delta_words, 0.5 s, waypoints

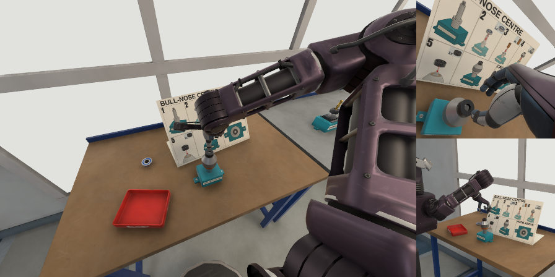R 5 320 333, 0 100 0, 7 0 100, 33, tips 13 19 104, 20 63 105, 5 64 105, -9 34 55, -18 33 50. Base. Camera 526, 0 67 74, 100 0 0

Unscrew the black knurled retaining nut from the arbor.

R left 2 tipaway 0 open 12t499492501i500504500m500504500r500500500l500500500 B500500500
